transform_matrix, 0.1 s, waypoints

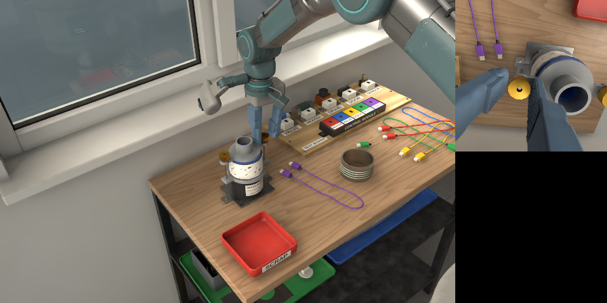R 713 -69 150, 0 5 -100, 18 98 5, 30. Camera 25 460 783, 67 -42 -61, -58 -81 -8
matrix: -0.983 0.181 0.000 0.713 0.181 0.982 0.046 -0.069 0.008 0.045 -0.999 0.150; gripper: 0.030

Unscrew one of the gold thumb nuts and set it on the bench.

matrix: -0.756 0.655 0.022 0.720 0.655 0.755 0.040 -0.072 0.009 0.045 -0.999 0.149
